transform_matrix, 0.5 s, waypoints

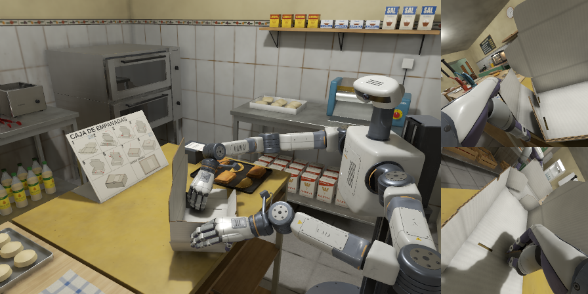R 687 72 900, 24 6 -97, 14 99 9, 0, tips 12 31 124, 21 43 123, 5 45 124, -12 46 121, -27 49 109. L 626 352 967, 53 -16 -83, -85 -21 -49, 96, tips 15 10 124, 19 -106 124, 4 -104 125, -13 -105 122, -28 -103 103. Base. Camera 575 1088 1568, 3 -92 -38, -100 -4 1
right matrix: -0.962 0.137 0.235 0.687 0.155 0.986 0.058 0.072 -0.224 0.092 -0.970 0.900; gripper: 0.000; thumb: 0.012 0.031 0.124; index: 0.021 0.043 0.123; middle: 0.005 0.045 0.124; ring: -0.012 0.046 0.121; little: -0.027 0.049 0.109
left matrix: 0.093 -0.846 0.525 0.626 -0.964 -0.208 -0.164 0.352 0.248 -0.491 -0.835 0.967; gripper: 0.096; thumb: 0.015 0.010 0.124; index: 0.019 -0.106 0.124; middle: 0.004 -0.104 0.125; ring: -0.013 -0.105 0.122; little: -0.028 -0.103 0.103
base: 0.000 0.000 0.000

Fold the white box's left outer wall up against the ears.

right matrix: -0.967 0.130 0.220 0.687 0.149 0.986 0.071 0.077 -0.207 0.102 -0.973 0.882; thumb: 0.018 0.063 0.112; index: 0.019 0.032 0.117; middle: 0.005 0.039 0.121; ring: -0.012 0.044 0.120; little: -0.027 0.048 0.109
left matrix: -0.176 -0.917 0.359 0.667 -0.983 0.141 -0.122 0.314 0.061 -0.374 -0.925 0.965; index: 0.023 -0.103 0.125
base: 0.000 0.000 -0.001
